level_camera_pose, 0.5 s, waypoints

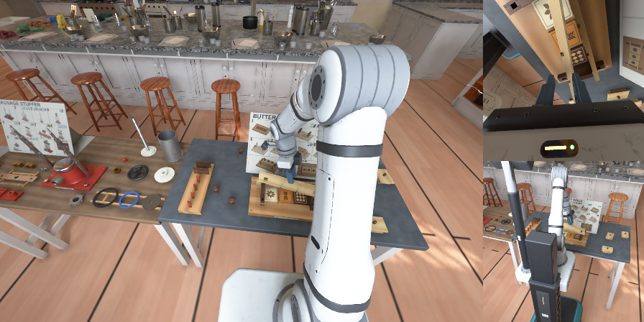R 200 593 479, 29 94 -17, 45 3 90, 28. Base. Camera 1563, 0 72 69, 100 0 0
R550648370529594483545503590028 B500500500

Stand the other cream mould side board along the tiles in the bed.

R549650372500600500532500595028
